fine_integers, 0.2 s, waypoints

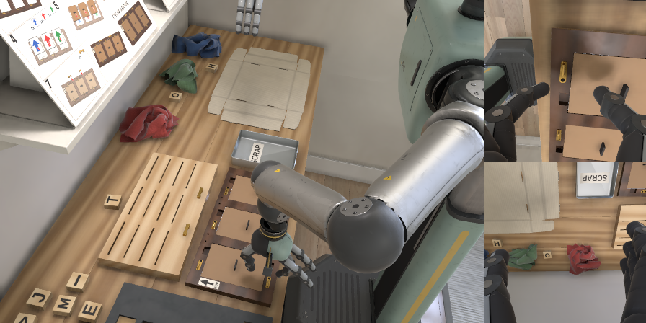R 530 -279 408, 0 0 -100, 0 100 0, 126, tips 0 -75 145, 23 74 147, 0 74 147, -23 74 147. L 372 305 60, -6 1 -100, 99 -9 -6, 50, tips 0 42 145, 23 -102 129, 0 -26 147, -23 -102 129. Base. Camera 414 912 963, 6 -73 -68, -99 -15 8
52974,-27898,40816,-13,-31392,27,12610,0,-7531,14509,2303,7364,14674,0,7364,14674,-2303,7364,14674,37240,30520,6018,-22838,-20950,590,4999,0,4214,14499,2303,-10216,12895,0,-2555,14686,-2303,-10248,12874,0,0,0

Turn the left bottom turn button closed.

52984,-27913,40808,-13,-31397,22,12610,0,-7528,14510,2303,7360,14675,0,7360,14675,-2303,7360,14675,37271,30633,6037,-22760,-20879,719,3136,0,3114,14499,2303,-10221,12859,0,-1455,14686,-2303,-10256,12864,-10,-8,-3
